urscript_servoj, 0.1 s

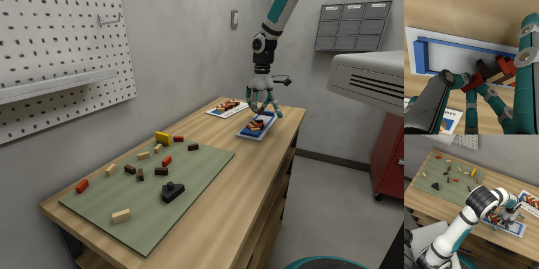R joints -23 44 107 1 30 -72, 525 197 893, -1 0 -100, -8 100 0, 10, tips 0 -13 147, 102 -33 139, 8 11 147, -8 11 147, -94 -30 143. Torso joints 785. Base. Camera -266 585 1207, 88 -16 -45, -20 -98 -3
servoj([-0.3971, 0.7671, 1.8634, 0.0111, 0.5157, -1.2600])
rq_move(238)
set_thumb([0.000, -0.013, 0.147])
set_index([0.102, -0.033, 0.139])
set_middle([0.008, 0.011, 0.147])
set_ring([-0.008, 0.011, 0.147])
set_little([-0.094, -0.030, 0.143])
set_torso([0.785])
set_base([0.000, 0.000, 0.0000])

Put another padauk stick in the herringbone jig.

servoj([-0.3793, 0.7922, 1.8515, 0.0053, 0.4952, -1.2466])
rq_move(255)
set_thumb([0.000, -0.007, 0.144])
set_index([0.102, -0.033, 0.138])
set_middle([0.008, 0.005, 0.145])
set_ring([-0.006, 0.007, 0.144])
set_little([-0.093, -0.030, 0.143])
set_base([0.000, 0.000, -0.0001])
